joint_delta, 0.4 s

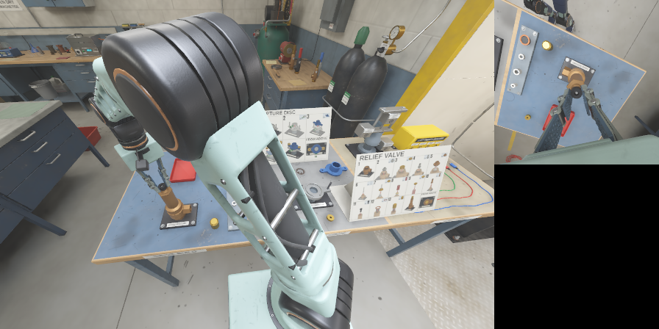R joints -55 27 -10 90 5 64 4, 385 384 1116, 0 1 -100, -63 77 0, 24. Torso joints 438. Base. Camera 1 126 1576, 69 -8 -72, -11 -99 0

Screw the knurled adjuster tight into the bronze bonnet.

R430507407500545507977488 B500500500
